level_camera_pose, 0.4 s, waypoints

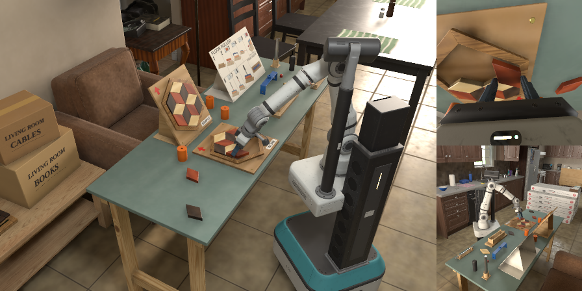R 79 1126 1481, -35 91 21, -50 0 -87, 50. Base. Camera 1179, 0 60 80, 100 0 0
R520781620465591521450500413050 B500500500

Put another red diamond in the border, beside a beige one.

R519784620465591521450500413040
